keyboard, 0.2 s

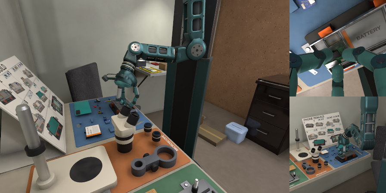R -80 298 629, -1 100 -1, 52 1 85, 19, tips 0 -18 152, 15 8 152, -17 10 152. Base. Camera 1160, 1 38 92, 100 -2 0

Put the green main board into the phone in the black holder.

> d1 w1 l1 x15
